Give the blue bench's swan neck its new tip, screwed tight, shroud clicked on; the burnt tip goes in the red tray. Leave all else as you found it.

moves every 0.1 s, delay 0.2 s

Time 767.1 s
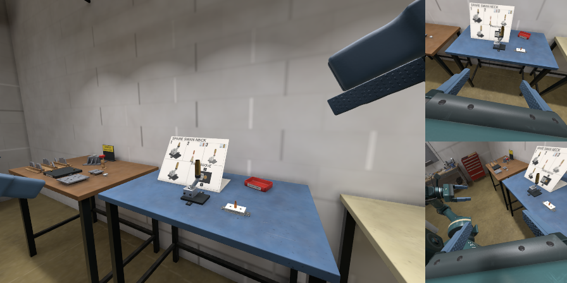C508 R527494284426545550559509580110e609533261 L436518296523552582592516464110e374545241 E524508

hold
R500498500 L500498500
R500493500e500493500 L500493500e500493500
R500486500e500486500 L500486500e500486500
R500479500e500479500 L500479500e500479500
R500474500e499475500 L500474500e501475499
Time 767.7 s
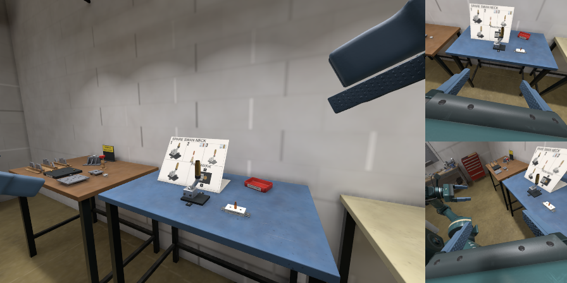C508 R527494284426545550559509580110e609533261 L436517296523552582592516464110e374545241 E524508

R500475500e499475500 L500475500e501475499
R500477500e499477500 L500477500e500477499
R500479500e500479500 L500478500e500479500
R500481500e500481500 L500481500e500481501
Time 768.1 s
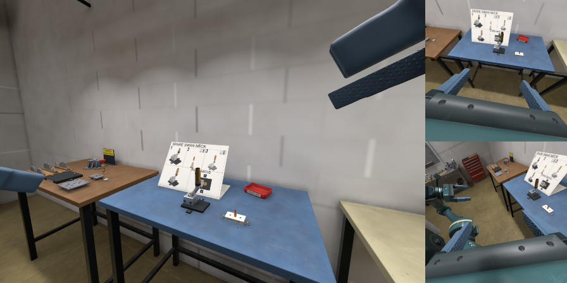C508 R527492284426545550559509580110e608533261 L436516296523552582592516464110e375545241 E524508

R500481500e500481500 L500482500e500482501
R500481500e500481500 L500481500e500481500
R500481500e500481500 L500481500e500481500
R500482500e501481500 L500482500e500482500
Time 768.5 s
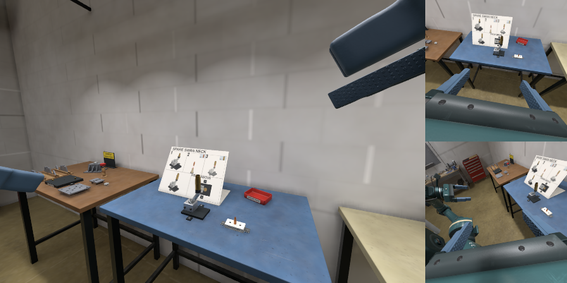C508 R527492284426545550559509580110e608532261 L436516296523552582592516464110e375544241 E524508

R500480500e501480500 L500480500e500480500
R500481500e501480500 L500481500e500480501
R500486500e502485500 L500486500e499485502
R500493500 L500493500
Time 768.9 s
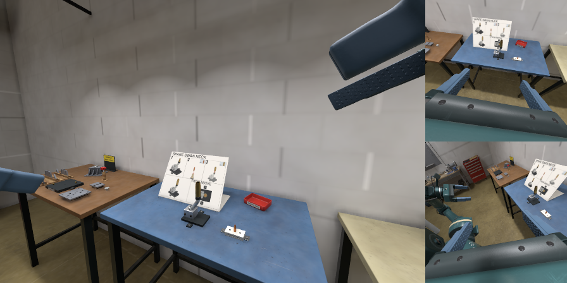C508 R527493284426545550559509580110e608533261 L436516296523552582592516464110e375545241 E524508

hold
hold
hold
hold
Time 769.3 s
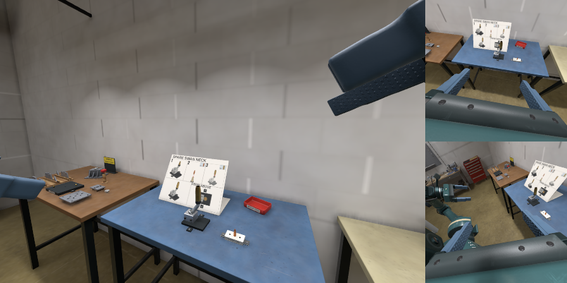C508 R527494284426545550559509580110e609533261 L436518296523552582592516464110e374545241 E524508

hold
B502502501
B506506503
B512512506
B518518508
B523522510
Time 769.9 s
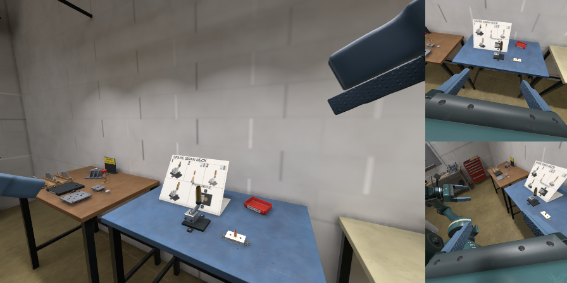C508 R527494284426544550559509580110e609533261 L436518296523552582592516464110e374545241 E524508

B527526512
B531530514
B534534516
B536536517
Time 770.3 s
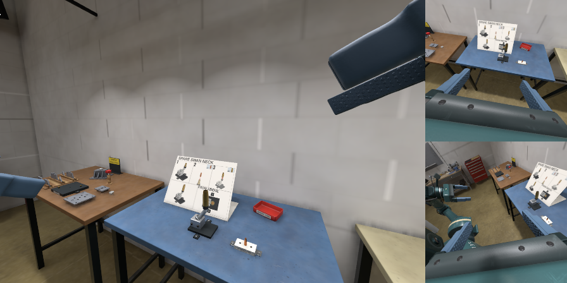C508 R527494284426545550559509580110e609533261 L436518296523552582592516464110e374545241 E524508

B537537517
B537538517
B537538517
B537537517
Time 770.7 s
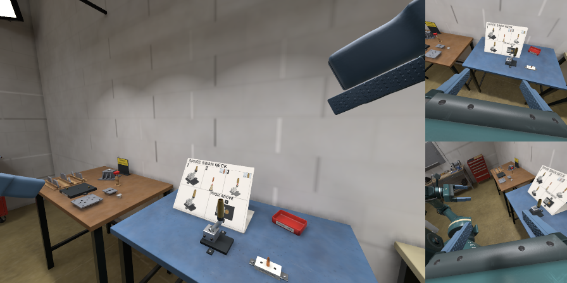C508 R527494284426545550559509580110e609533261 L436518296523552582592516464110e374545241 E524508

B536535517
B533532515
B529529514
B525525512
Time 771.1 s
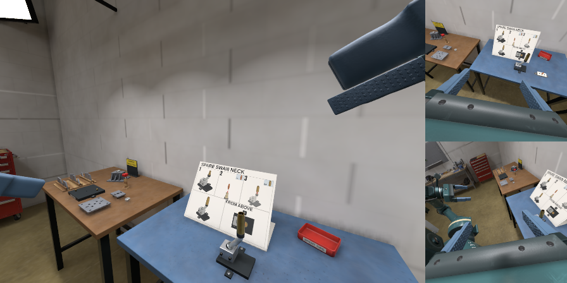C508 R527494284426545550559509580110e609533261 L436518296523552582592516464110e374545241 E524508

R500500499 L500500499 B521521510
B516516507
B511510505
B505505502
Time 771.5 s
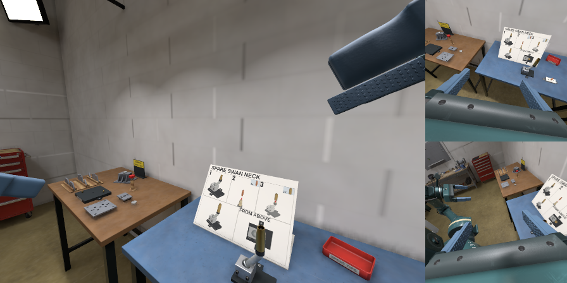C508 R527494284426545550559509580110e609533261 L436518296523552582592516464110e375545241 E524508

hold
hold
hold
hold
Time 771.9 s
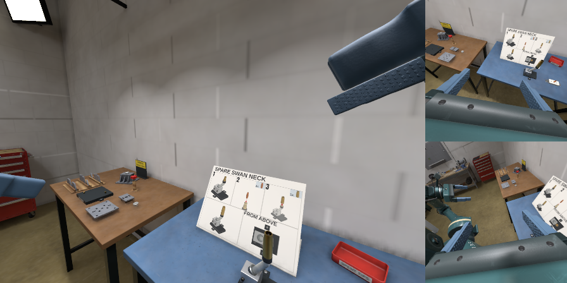C508 R527494284426545550559509580110e609533261 L436518296523552582592516464110e374545241 E524508

hold
E488511
E462534
E428564
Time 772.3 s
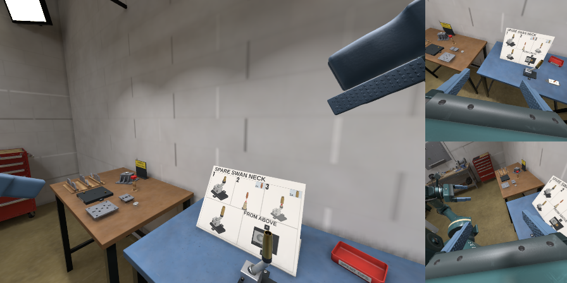C508 R527494284426545550559509580110e609533261 L436518296523552582592516464110e374545241 E524508

E400588
E388600
E395593
E421570
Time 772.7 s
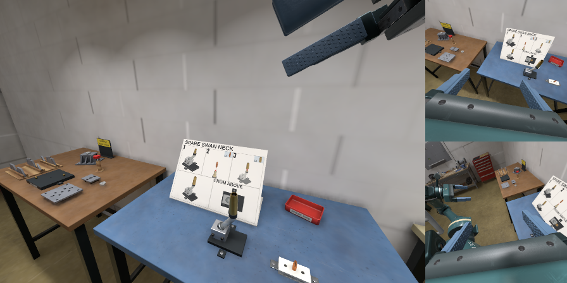C520 R513489289416545531538509592110e598528285 L421513278503552585598516487110e375540210 E510520

hold
hold
hold
hold
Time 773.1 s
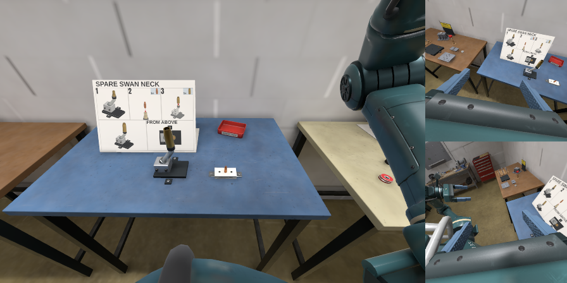C539 R489481291411545497501509600110e569520319 L407505247471552580596516524110e389532167 E489539

hold
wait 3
L499500502
L497500505500501498500
L495500509500502497500e490501510
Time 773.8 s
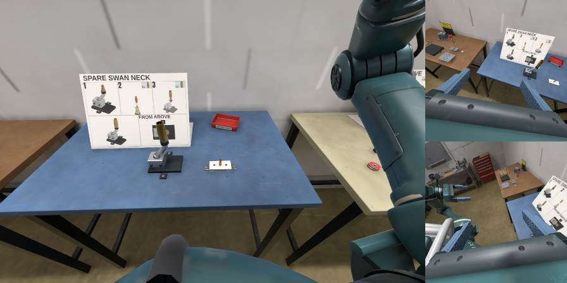C540 R487481290411545495499509600110e567519321 L407504245469552580595516526110e391532164 E487541

L493500513500502496500e486501514
L491502518500502495500e483501519
L490503522500503494500e481502524
L489504527500503494500e480502528
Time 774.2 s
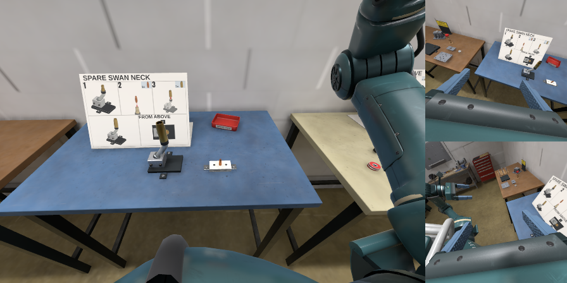C540 R487481290411545495499509600110e567519321 L405504248473553580596512524110e387532168 E487541

L489506532499504493500e479503532
L491508537498504493500e478503537
L493511542497504492500e478504542
L496515547496504492500e480505546
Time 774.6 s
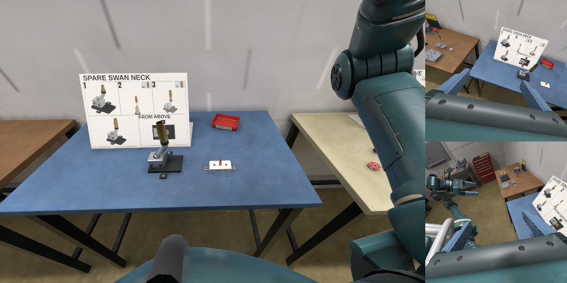C540 R487481290411545495499509600110e567519321 L400506260482556581598503519110e378533180 E487541

L500518551496504493500e482505550
L506522553495504493500e486507554
L512525555494504494500e491508556
L517528556493504495500e495507557
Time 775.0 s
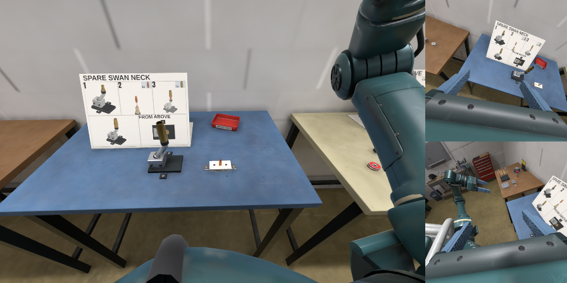C540 R487481290411545495499509600110e567519321 L398512279494562578599493513110e370535199 E487541

L523530555493505497500
L530533553493505498500
L535536550494504499500
L540537546494504501500
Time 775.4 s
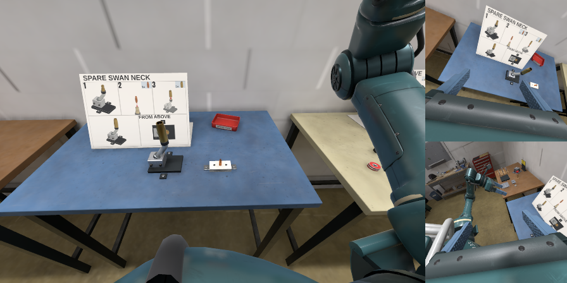C540 R487481290411545495499509600110e567519321 L404523303504570572599486507110e367538224 E487541

L544536541494505502500
L546535536495505502500
L546534530496505503500e521506541
L546532524497505504500
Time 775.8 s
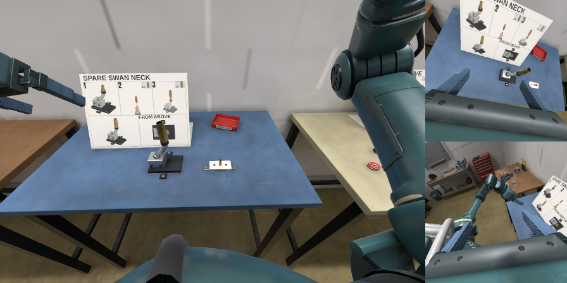C540 R487481290411545495499509600110e567519321 L421538323509577564599487502110e372543249 E487541

L545529519498505504500
L543527515498505504500
L538523512499505504500
L534519508500504504500
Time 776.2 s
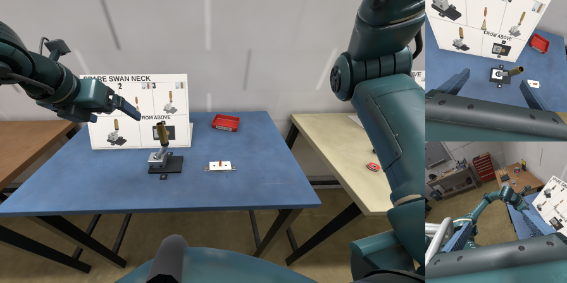C540 R487482290411545495499509600110e567520321 L440553334509581558600492496110e381547266 E487541

L529516505500503503500
L523513504500503502500
L516509503500503502500
L510505501
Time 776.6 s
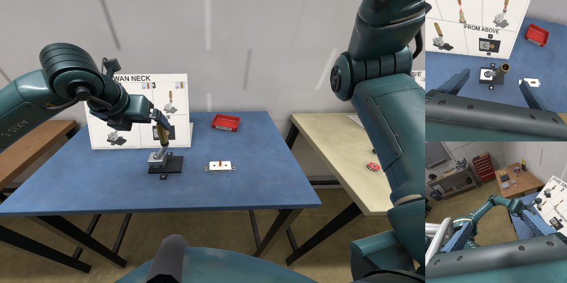C540 R487482290411545495499509600110e567520321 L454562339507582557599498490110e391549276 E487541

L504502500
hold
hold
R501506505500502499460 L500504503500500500460
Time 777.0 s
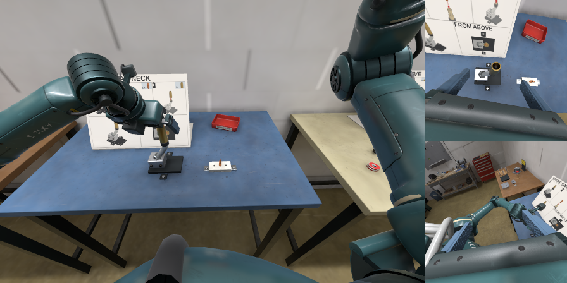C540 R487482290411545495499509600110e567520321 L459565340507582557599500488110e394550278 E487541

R503514512500504497460 L500509506500500500460
R506525522501507494460 L500517511500500500460
R509534530501510491460 L500522516500500500460
R511541535501512490460 L500525518500500500460
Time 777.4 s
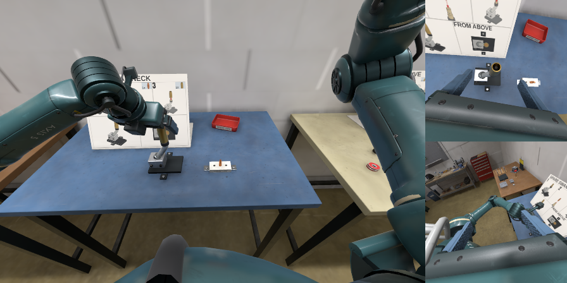C540 R488484293411546498502509600101e568521321 L459566341507582557599500488096e394551278 E487541

R511543538501513490460 L501524517500500500464
R511544538501513489460 L500518513
R512543537501513489465 L500512508500500500460
R512543537501513489500 L500506504500500500460
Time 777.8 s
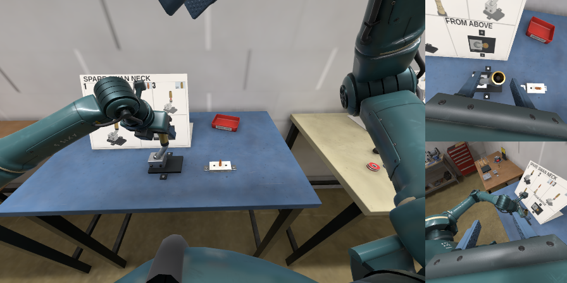C540 R491501307419558513519505598065e576529321 L459576348507582556599500488060e396555279 E487541

R512543537501513489500e510516497 L500502501500500500460
R513543537502513489500 L500500500500500500467
R513543537502513489500
R513542537501514490500
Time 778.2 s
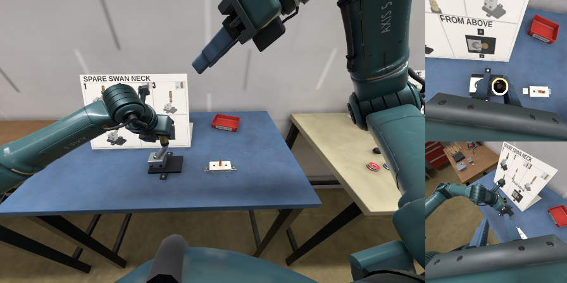C540 R496519323433569528538500592030e583536319 L459579350507582556599500488027e396557279 E487540

R513542537501514490500
R513542537501513489500
R513542536502513489500
R512540534502513490500
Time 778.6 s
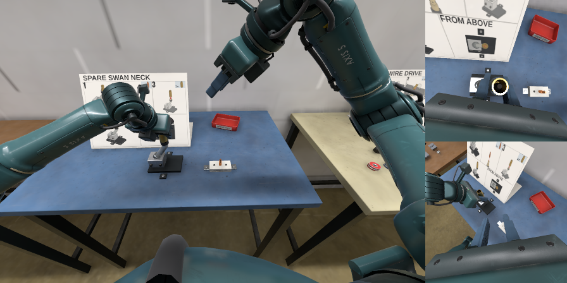C540 R501537339452577541555491583030e587541318 L459579350507582556599500488026e396556279 E487541

R511536531501511491500
R508527523501508493500
R505517515501506495500
R503508507
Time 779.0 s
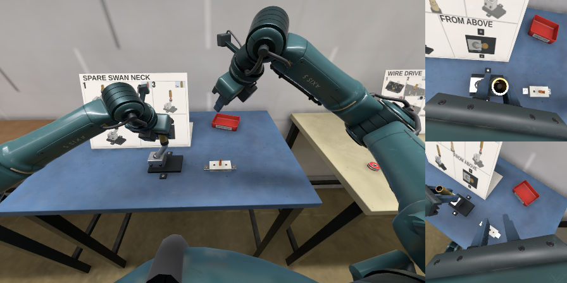C540 R506554354472583549567480572030e586546318 L459579350507582556599500488026e396556279 E487541

hold
hold
hold
hold
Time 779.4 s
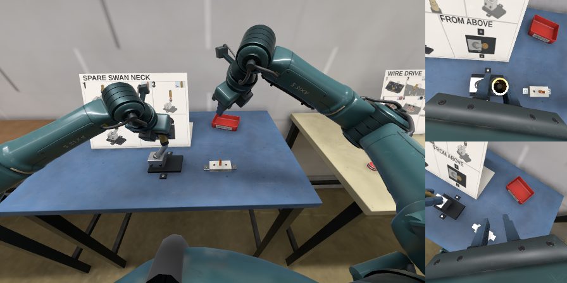C540 R508559358478583551570476568030e586547318 L459579350507582556599500488026e396556279 E487541

hold
hold
L501499499
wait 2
R500499499495519512500 L500497499
R500499499491538523500 L500494499
R500500500489546528500 L500488499
R500500500488546528500 L500480500
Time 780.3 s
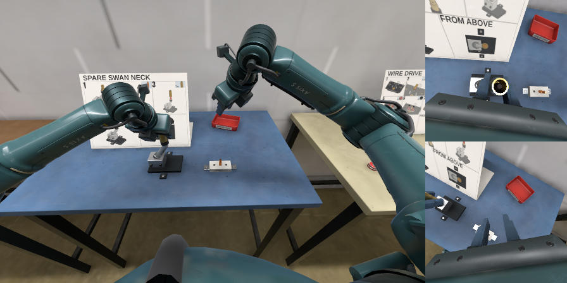C541 R508558358478583551577483561030e585548318 L459579350507582556599500488026e396556279 E487541

R500500499488546528500e498506500 L500475499
R500501500488547528500 L500472500
R500500500489547528500e500500500 L500469500
R500500500489543526500e501499500 L500470500
